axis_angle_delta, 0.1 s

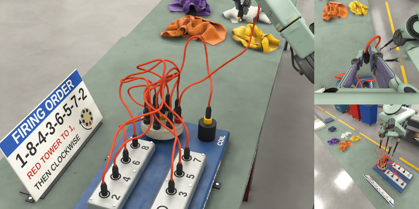R 484 143 409, -1 -58 -82, -100 2 0, 15. Base. Camera 154 1399 911, 36 -74 -57, -90 -44 0

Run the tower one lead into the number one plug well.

position: -0.9 6.3 1.9; rotation: -0.30 -0.04 0.95 15.7; gripper: 0.0
